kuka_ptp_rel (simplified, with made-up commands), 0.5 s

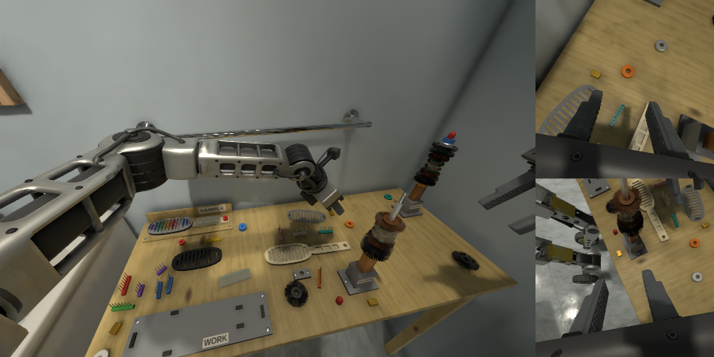R joints 125 71 -116 92 -45 90 -78, 406 -303 1035, -9 56 -82, 99 17 1, 41. L joints 88 16 -98 83 -103 44 19, 542 -78 888, 36 -51 -78, -82 -58 0, 52. Torso joints 357. Base. Camera 126 19 1247, 80 17 -58, 21 -98 0

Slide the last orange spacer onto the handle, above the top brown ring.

R: PTP_REL {A1 0.05, A2 -0.06, A3 0.02, A4 0.09, A5 -0.01, A6 -0.04, A7 0.15}
L: PTP_REL {A1 -7.62, A2 -16.87, A3 -2.77, A4 -22.52, A5 -9.99, A6 -6.50, A7 9.78}
